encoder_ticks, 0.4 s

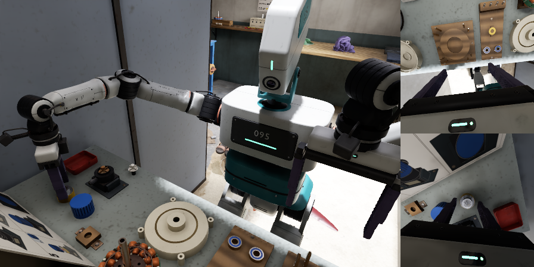R joints 122 49 -123 59 -68 94 -141, 540 -456 42, 0 0 -100, -57 -82 0, 65. L joints 155 39 -123 96 137 -99 46, 382 219 198, 0 0 -100, 0 -100 0, 128. Torso joints 195. Base. Camera 805 194 574, -73 -46 -51, -54 84 2
3433,2601,646,2717,1271,3115,449,65,3806,2488,645,3136,3610,916,2573,128,195,0,0,2048

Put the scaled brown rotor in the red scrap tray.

3539,2652,666,2845,1264,3195,534,40,3806,2487,645,3136,3610,916,2573,128,195,0,0,2048
